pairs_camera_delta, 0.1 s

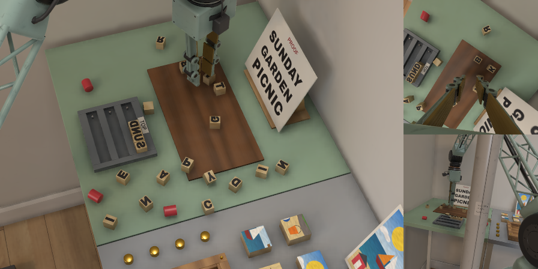R -2 -151 1582, -4 60 80, 71 -54 44, 34. Camera 1274, 1 -58 -81

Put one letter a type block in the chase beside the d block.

position x=+24 y=-14 z=+14 rotation rx=+1.1 ry=-1.7 rz=-4.3
